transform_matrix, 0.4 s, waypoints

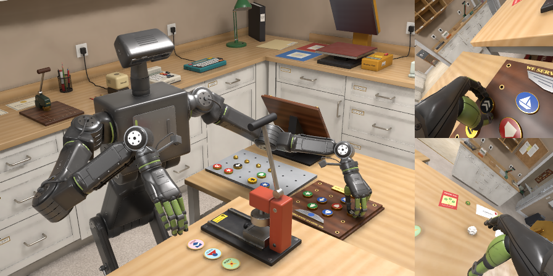R 505 -204 1114, 0 0 -100, 100 0 0, 96, tips 15 -12 123, 21 106 124, 4 106 125, -13 107 122, -28 104 102. L 515 550 836, 2 -3 -100, -96 30 -2, 32, tips 15 -21 124, 24 -68 125, 6 -68 125, -10 -43 56, -22 -42 51. Base. Camera 1467 -764 1822, -75 53 -40, 59 80 -4
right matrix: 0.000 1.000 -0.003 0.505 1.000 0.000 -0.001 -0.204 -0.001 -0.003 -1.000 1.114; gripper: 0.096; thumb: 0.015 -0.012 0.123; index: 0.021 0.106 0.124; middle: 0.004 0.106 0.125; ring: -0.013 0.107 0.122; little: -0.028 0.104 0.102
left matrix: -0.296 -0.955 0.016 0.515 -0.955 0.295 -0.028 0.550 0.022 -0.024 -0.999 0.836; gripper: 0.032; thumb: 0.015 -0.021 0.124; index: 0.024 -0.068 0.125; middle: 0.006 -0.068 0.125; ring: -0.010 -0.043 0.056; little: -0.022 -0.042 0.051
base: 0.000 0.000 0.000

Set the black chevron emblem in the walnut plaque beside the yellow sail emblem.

right matrix: 0.000 1.000 -0.002 0.505 1.000 0.000 0.000 -0.204 0.000 -0.002 -1.000 1.114
left matrix: -0.296 -0.955 0.019 0.515 -0.955 0.295 -0.028 0.550 0.021 -0.026 -0.999 0.835; gripper: 0.036; thumb: 0.015 -0.019 0.124; index: 0.024 -0.071 0.125; middle: 0.006 -0.070 0.125; ring: -0.011 -0.042 0.056; little: -0.021 -0.041 0.052
